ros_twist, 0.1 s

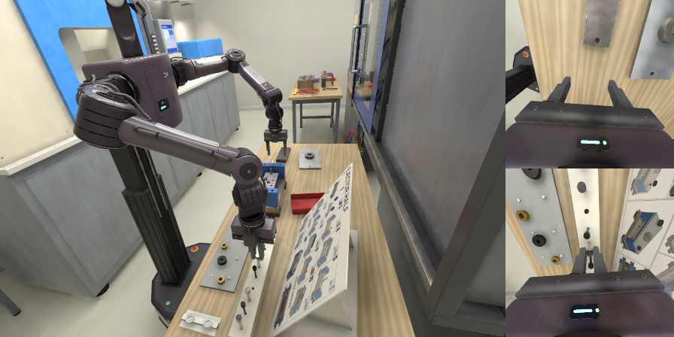R 517 -381 87, 0 0 -100, 100 -9 0, 12. L 510 262 89, 0 0 -100, 100 -6 0, 72. Base. Camera 644 -829 624, -21 85 -49, 98 18 -10

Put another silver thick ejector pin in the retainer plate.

right_twist: {linear: {x: 0.000, y: -0.004, z: 0.182}, angular: {x: 0.00, y: 0.00, z: 0.00}}
right_gripper: {position: 0.000}
left_twist: {linear: {x: 0.000, y: 0.000, z: 0.000}, angular: {x: 0.00, y: 0.00, z: 0.00}}
left_gripper: {position: 0.072}
cmd_vel: {linear: {x: 0.000, y: 0.000}, angular: {z: 0.00}}
